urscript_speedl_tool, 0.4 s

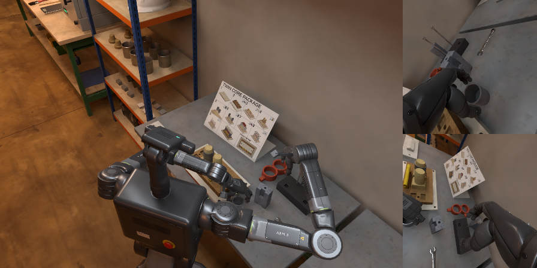R 353 1019 868, 0 100 -1, 4 0 100, 56, tips 15 11 125, 24 82 126, 7 82 126, -10 41 66, -21 39 59. L 169 1266 873, 0 100 0, -100 0 -7, 69, tips 15 -5 124, 23 -89 125, 6 -89 125, -10 -40 66, -21 -39 60. Base. Camera 2185, 0 69 72, 100 0 0

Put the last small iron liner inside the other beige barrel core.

speedl(in_tool([0.000, 0.000, 0.000, 0.00, 0.00, 0.00]), a=5) # right
rq_move(104) # right
set_thumb([0.000, 0.000, 0.000]) # right
set_index([0.000, 0.000, 0.000]) # right
set_middle([0.000, 0.000, 0.000]) # right
set_ring([0.000, 0.000, 0.000]) # right
set_little([0.000, 0.000, 0.000]) # right
speedl(in_tool([0.000, 0.000, 0.015, 0.00, 0.00, 0.00]), a=5) # left
rq_move(73) # left
set_thumb([0.000, -0.004, 0.000]) # left
set_index([0.000, 0.000, 0.000]) # left
set_middle([0.000, 0.004, 0.000]) # left
set_ring([0.000, 0.000, 0.000]) # left
set_little([0.000, 0.000, 0.000]) # left
set_base([0.000, 0.000, 0.000])
